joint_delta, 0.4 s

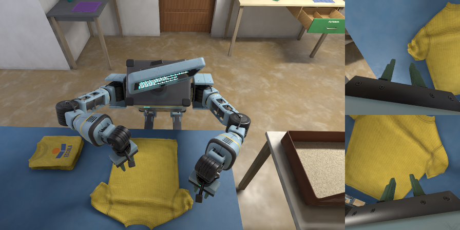R joints 152 29 -95 93 109 -95 17, 537 -123 151, 4 -1 -100, 74 -67 4, 38. L joints 141 27 -87 66 96 -101 7, 651 206 138, 5 0 -100, -55 -84 -3, 38. Torso joints 237. Base. Camera 963 86 1000, -65 -1 -76, -2 100 0

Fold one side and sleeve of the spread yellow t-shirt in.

R522449495594548551751500 L491504482526515522677500 T499 B500500500
